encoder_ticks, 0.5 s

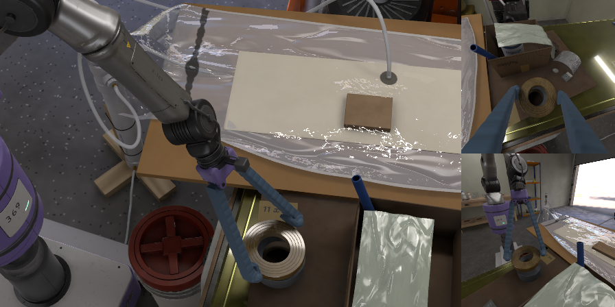R joints -14 36 118 -88 14 -65, 808 87 144, 46 -14 -88, -29 -96 0, 143. Torso joints 207. Camera 1033 -527 1658, -23 46 -85, 94 34 -7
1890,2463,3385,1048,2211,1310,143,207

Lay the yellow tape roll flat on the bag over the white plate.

1804,2457,3402,998,2205,1356,137,207
